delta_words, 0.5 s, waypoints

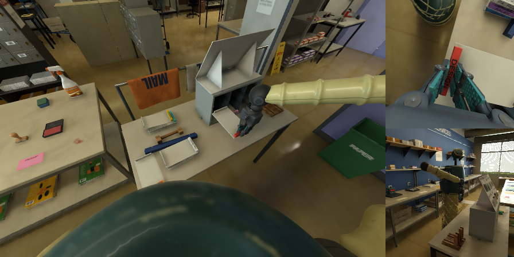R 270 559 429, 0 100 -1, -48 0 88, 13. Base. Head 8 51. Camera 766, 0 78 62, 100 0 0

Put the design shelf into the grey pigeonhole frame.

R right 23 up 6 away 49 tipaway 0 close 13 E501500
